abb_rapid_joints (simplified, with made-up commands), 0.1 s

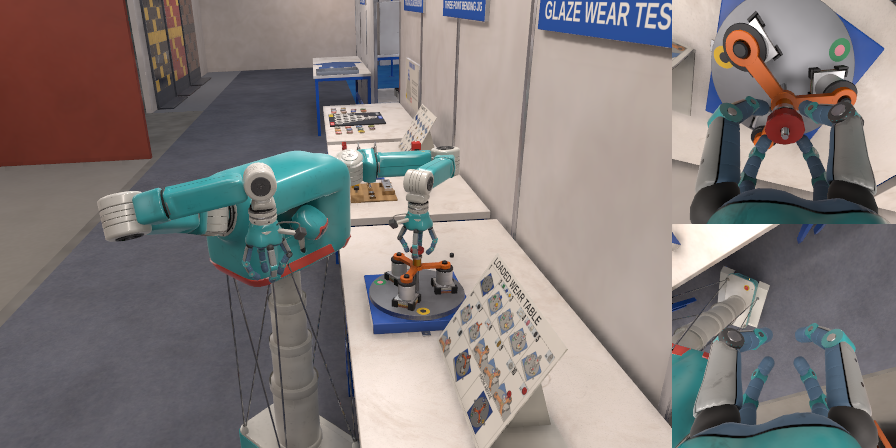R joints 98 90 -70 121 -62 98 -12, 343 -330 333, 0 0 -100, -40 -92 0, 38, tips 0 -26 123, 26 0 123, 0 26 123, -25 0 123. L joints 74 63 -61 126 -86 95 -75, 360 219 190, -1 2 -100, -89 -45 0, 47, tips 0 30 123, 30 0 123, 0 -30 123, -30 0 123. Torso joints 493. Base. Camera 1217 -1003 897, -64 66 -38, 73 69 -4
T_ROB_R: MoveAbsJ [98.0,90.4,-69.5,121.2,-62.3,98.3,-11.9], v10, fine, tool0;
T_ROB_R: g_MoveTo 37.8;
T_ROB_R: Set_thumb [0.0,-25.7,123.0];
T_ROB_R: Set_index [25.5,0.0,122.9];
T_ROB_R: Set_middle [0.0,25.5,123.0];
T_ROB_R: Set_ring [-25.4,0.0,123.0];
T_ROB_L: MoveAbsJ [74.1,62.8,-60.9,125.5,-85.7,94.9,-75.4], v10, fine, tool0;
T_ROB_L: g_MoveTo 47.4;
T_ROB_L: Set_thumb [0.0,30.4,122.9];
T_ROB_L: Set_index [30.5,0.0,123.1];
T_ROB_L: Set_middle [0.0,-30.4,123.2];
T_ROB_L: Set_ring [-30.3,0.0,123.0];
Set_torso [493.1];
Set_base [0.0,0.0,0.0];

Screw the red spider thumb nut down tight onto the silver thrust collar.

T_ROB_R: MoveAbsJ [98.0,90.4,-69.5,121.2,-62.3,98.3,-11.8], v10, fine, tool0;
T_ROB_R: g_MoveTo 37.6;
T_ROB_R: Set_thumb [0.0,-25.1,123.4];
T_ROB_R: Set_index [25.7,0.0,122.9];
T_ROB_R: Set_middle [0.0,25.1,123.2];
T_ROB_R: Set_ring [-25.1,0.0,123.1];
T_ROB_L: MoveAbsJ [74.2,63.1,-61.1,125.3,-85.4,94.6,-45.7], v20, fine, tool0;
T_ROB_L: g_MoveTo 48.1;
T_ROB_L: Set_thumb [0.0,30.5,123.6];
T_ROB_L: Set_index [29.9,0.0,122.7];
T_ROB_L: Set_middle [0.0,-30.0,122.8];
T_ROB_L: Set_ring [-29.6,0.0,123.3];
Set_base [-0.2,0.0,0.0];
